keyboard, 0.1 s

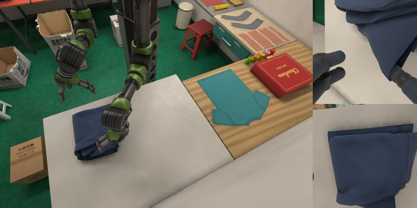R -356 623 403, 0 100 0, 91 0 41, 126, tips 0 -75 146, 12 74 147, -12 74 147. L -198 713 174, -53 78 -31, 68 62 39, 50, tips 0 34 145, 12 -33 147, -12 -32 147. Base. Camera 865, 4 87 50, 100 -5 0

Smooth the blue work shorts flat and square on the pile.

L> d1 f4 w1
